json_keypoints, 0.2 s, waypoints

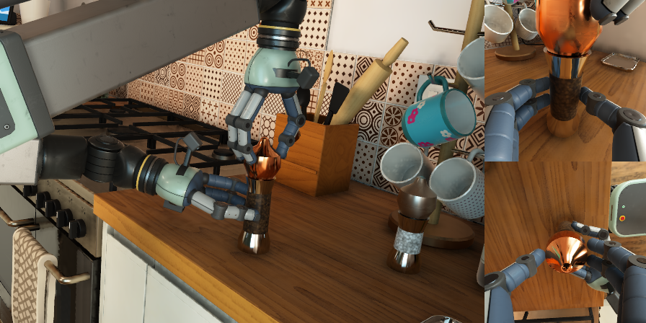R 691 -88 1066, 1 0 -100, -100 5 -1, 51, tips 0 -33 144, 12 35 146, -12 35 146. L 685 -82 973, 63 -76 -17, -77 -64 0, 30, tips 0 24 145, 12 -24 146, -12 -24 146. Camera 187 -589 1225, 66 71 -25, 75 -65 11
{"right": {"points": [689.4, -88.6, 1185.6, 726.0, -90.3, 1066.0, 655.4, -86.4, 1065.3], "thumb": [0.0, -33.2, 144.5], "index": [11.5, 34.5, 145.9], "middle": [-11.5, 34.5, 145.9]}, "left": {"points": [609.2, 9.1, 994.3, 665.5, -97.8, 973.4, 704.2, -65.6, 973.4], "thumb": [0.0, 23.5, 144.9], "index": [11.5, -24.0, 146.3], "middle": [-11.5, -24.0, 146.4]}}

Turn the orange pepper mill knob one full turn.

{"right": {"points": [689.8, -87.6, 1177.7, 723.1, -89.3, 1057.9, 657.9, -85.8, 1057.5], "thumb": [0.0, -30.2, 145.5], "index": [11.5, 30.5, 146.9], "middle": [-11.5, 30.5, 146.9]}, "left": {"points": [609.1, 9.2, 994.6, 671.2, -92.9, 973.9, 698.4, -70.2, 973.9], "thumb": [0.0, 0.4, 135.3], "index": [11.5, -6.7, 140.6], "middle": [-11.5, -5.2, 140.5]}}
